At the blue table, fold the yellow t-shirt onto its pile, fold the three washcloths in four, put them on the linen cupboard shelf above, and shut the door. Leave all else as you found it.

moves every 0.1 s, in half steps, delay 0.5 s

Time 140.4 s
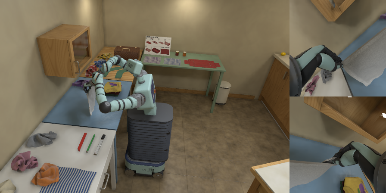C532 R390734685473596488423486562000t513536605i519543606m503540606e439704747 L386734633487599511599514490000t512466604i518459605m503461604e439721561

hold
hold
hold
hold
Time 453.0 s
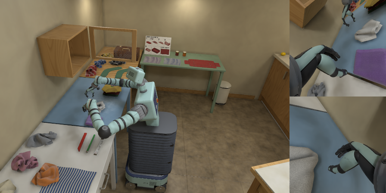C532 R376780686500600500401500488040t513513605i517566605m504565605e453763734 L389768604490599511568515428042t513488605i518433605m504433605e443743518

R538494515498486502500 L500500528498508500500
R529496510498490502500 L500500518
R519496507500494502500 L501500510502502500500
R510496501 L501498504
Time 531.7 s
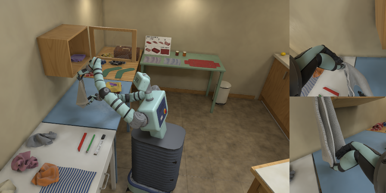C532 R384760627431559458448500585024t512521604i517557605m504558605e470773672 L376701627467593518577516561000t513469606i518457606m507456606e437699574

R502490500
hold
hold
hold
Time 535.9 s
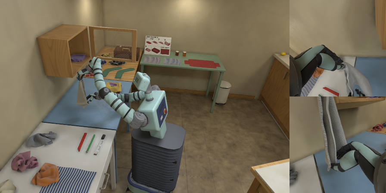C532 R383756624431559458448500585024t512521604i517557605m504558605e468770669 L376701627467593518577516561000t513469606i518457606m507456606e437699574

R504496501t500505500i500494500m500495500
Rt500505500i500494500m500495500
R504498501t500505500i500494500m500495500
Rt500504500i500494500m500495500
Rt500505500i500494500m500495500
Rt500505500i500493500m500495500
Rt500505500i500493499m500495500
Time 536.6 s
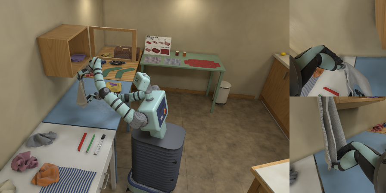C532 R384756624431559458448500585016t512525605i517553606m504554605e468771669 L376701627467593518577516561000t513469606i518457606m507456606e437699574

Rt500505500i500493498m500494500
Rt500507500i500493498m500494500
Rt500503499i500497499m500494499
Rt501511496i499493497m500497498
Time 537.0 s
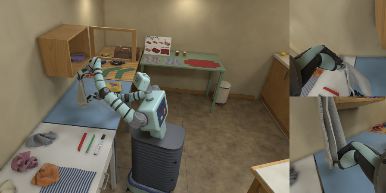C532 R384756624431559458448500585005t513530605i518546606m504548606e468771669 L376701627467593518577516561000t513469606i518457606m507456606e437699574

Rt503523492i498485494m500493496
Rt504532485i497481490m501491494
Rt505534484i498480489m501490494
Ri499479489m502491495
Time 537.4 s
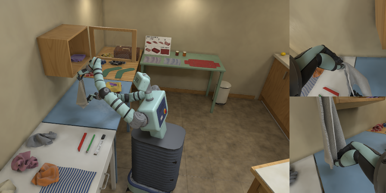C532 R384756624431559458448500585000t512531606i519544606m504542606e468771669 L376701627467593518577516561000t513469606i518457606m507456606e437699574

R504496501t506531485
Ri497481490
Rm500490494
R504496499
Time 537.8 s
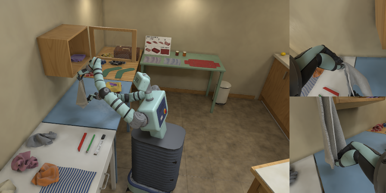C532 R384756624431559458448500585000t510532605i517542605m502540605e468771669 L376701627467593518577516561000t513469606i518457606m507456606e437699574

hold
hold
hold
hold
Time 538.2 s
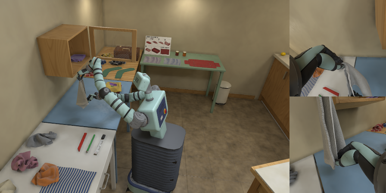C532 R384756624431559458448500585000t511533605i518541605m504541606e468771669 L376701627467593518577516561000t513469606i518457606m507456606e437699574

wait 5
R504498503
R503498504 L504498497
R505496507502498498500 L505498493498502500500
R509496509e500494516 L505498491498504500500
R510496513504496499500 L505498491500506500500
R510494519506496497500 L506500489498506500500
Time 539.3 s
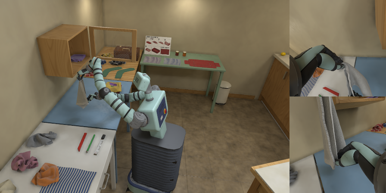C532 R384756624431559458448500585000t512533605i519541605m505541606e468771669 L376701627467593518577516561000t513469606i518457606m507456606e437699574

R511492524509494495500 L506500487498508500500
R513492526509494495500 L506502485498508500500
R515492526509494493500 L504502482498510500500
R514490528511492493500 L504504482496510499500
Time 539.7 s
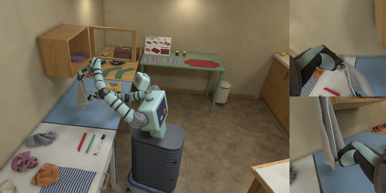C532 R385756626432560458447499585000t512533605i519541605m505541606e469771671 L376701626467593518578516560000t513469606i518457606m507456606e436699572

R512490530511492493500 L506506483496510499500
R512488530511492493500 L506506483498510500500
R512486528511492495500 L506506483498510500500
R512486528511494495500 L506508483496510499500
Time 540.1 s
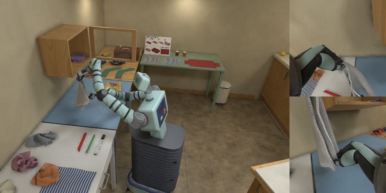C532 R387755631435564459444496583000t512533605i519541605m505542606e470770675 L377701624469593518582517555000t513469606i518457606m507456606e434700567

R510486528511494493500e505482525 L506510485496510499500
R508484527511492493500 L506508487498512500500
R508482527511492493500 L506510487498512500500
R509482525511492493500 L508512487496510499500
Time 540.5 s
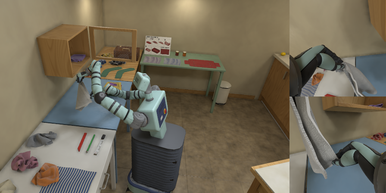C532 R389754638441571461438492578000t512534605i519541605m505542606e471769680 L377703620470594519586518548000t513469606i518457606m507456606e431702560

R507482525511492493500 L508512487496510499500
R505480525511492493500 L508512489498510500500
R505478525511492495500 L508514489498510498500
R505478523511492495500 L507516491496510497500
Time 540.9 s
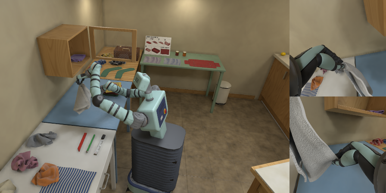C532 R391752644447576464434489574000t512534605i519541605m505542606e472766685 L378706617471594519589519540000t513469606i518457606m507457606e428704554

R503480523511494493500 L507516491496510499500
R501478520511494493500 L507516493498510500500
R499476520511492495500 L507516493498510500500
R499476520509492495500 L507516493496512499500
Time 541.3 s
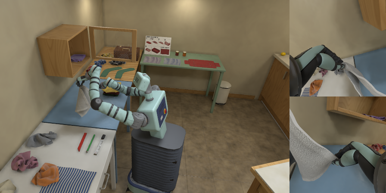C532 R392748650453582467429486569000t512534605i519541605m505542606e472762689 L378709614473594519592520533000t513468606i518457606m507457606e427707548

R499476520509492493500 L509518495496512499500
R500476518511492493500 L509518495498510500500
R498476516511492495500 L506518497498510500500
R496474516511492495500 L508520499496510499500
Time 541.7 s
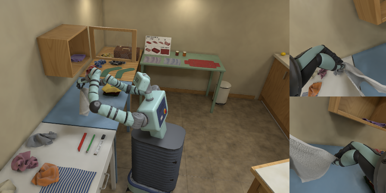C532 R393744655458586472425484564000t512534605i519541605m505542606e472757691 L379714613475595519595520525000t513468606i518457606m507457606e425710544

R496474516511492493500 L508520499496510499500
R496474516511494493500 L508520499498510500500
R496474512511494495500 L508518499498510500500
R497476510511494495500 L508518499498510500500
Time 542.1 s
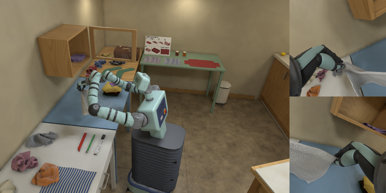C532 R392740660464590476420484558000t512534605i519541605m505542606e472752692 L381718611477595519597520516000t513468605i518457606m507457606e424714540

R497478510508494497500 L508516503498508500500
R497480508506494497500 L508512503498506500500
R497484506506496497500 L508508503498506500500
R500488502504498499500 L506506503498504500500
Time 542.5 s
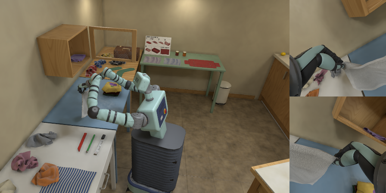C532 R391735663470594482416483552000t512534605i519541605m505542606e471746692 L382723611478596518598521508000t513468605i518457606m507457606e423718538

R502490500502498498500 L504504501
R502494500 L504502501500502500500
R502496500
hold
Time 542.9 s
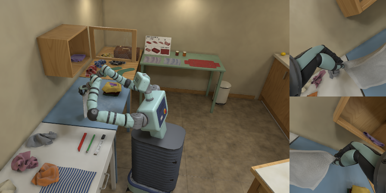C532 R389731666474596487413483546000t512534605i519541605m505542606e470741691 L383728612479596518598521502000t513468605i518457606m507457606e423721536

hold
hold
hold
hold
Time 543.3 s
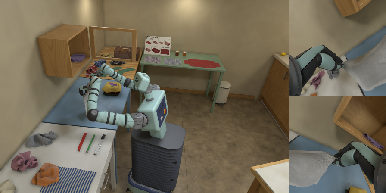C532 R389730666475596488412483545000t512534605i519541605m505542606e469739690 L383729612480596517598520500000t513468605i518457606m507457606e422722536

hold
hold
hold
L502494502
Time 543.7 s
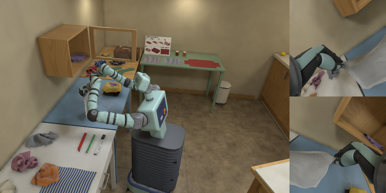C532 R389730666475596488412483545000t512534605i519541605m505542606e469739690 L383729612480596517598520499000t513468605i518457606m507457606e422722536

hold
hold
hold
hold
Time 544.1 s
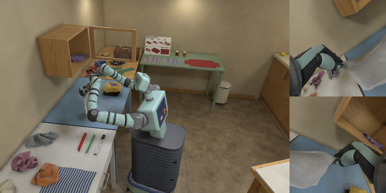C532 R389730666475596488412483545000t512534605i519541605m505542606e469739690 L383729612480596517598520499000t513468605i518457606m507457606e422722536

hold
hold
hold
L504498499
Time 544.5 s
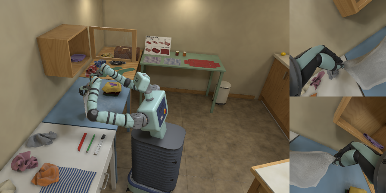C532 R389730666475596488412483545000t512534605i519541605m505542606e469739690 L383729612480596517598520499000t513468605i518457606m507457606e422722536

R506496499502498500500 L506498499
R510496499 L510498499500502500500
R514496498500498500500 L514498498
R518496498500496500500 L516498498498502500500
R521498497 L519498496498502500500
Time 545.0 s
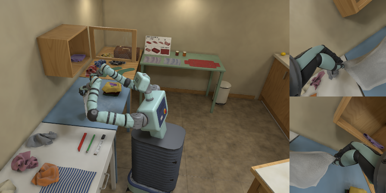C532 R389730666475596488412483545000t512534605i519541605m505542606e469739690 L383729612480596517598520499000t513468605i518457606m507457606e422722536

R523498497502496498500 L523500497498502500500
R527496495502494498500 L527502495498504498500
R531498496502494498500 L529504496498504498500
R533500496500492498500 L531504496498504498500
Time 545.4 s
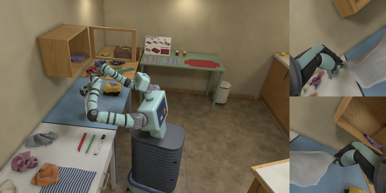C532 R390730666475596489412482543000t512534605i519541605m505542606e470740691 L385730612480596517598520498000t513468605i518457606m507457606e422722535

R535500497500492498500 L535506495498504498500
R537500495502492498500 L537508495498504498500
R537500495502492498500 L537508495498506498500
R537500495502492498500 L535508495498506498500e499508494
